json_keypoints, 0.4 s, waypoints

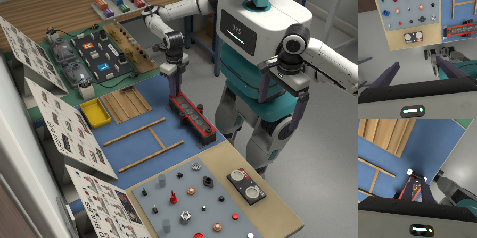R 329 -142 904, 0 0 -100, -94 -35 0, 23. L 241 339 1142, 0 0 -100, 0 -100 0, 128. Base. Camera 876 857 1908, -34 -61 -72, -86 51 -2
{"right": {"points": [328.0, -142.8, 1023.8, 348.6, -134.9, 903.9, 308.5, -150.0, 903.7]}, "left": {"points": [240.6, 339.2, 1261.9, 240.7, 265.1, 1142.0, 240.7, 413.1, 1141.9]}, "base": [0.0, 0.0, 0.000]}

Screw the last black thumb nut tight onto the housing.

{"right": {"points": [327.0, -143.3, 1023.3, 354.1, -132.9, 903.3, 300.2, -153.6, 903.3]}, "left": {"points": [240.2, 338.5, 1262.1, 240.4, 264.4, 1142.2, 240.4, 412.4, 1142.1]}, "base": [0.0, 0.1, 0.000]}
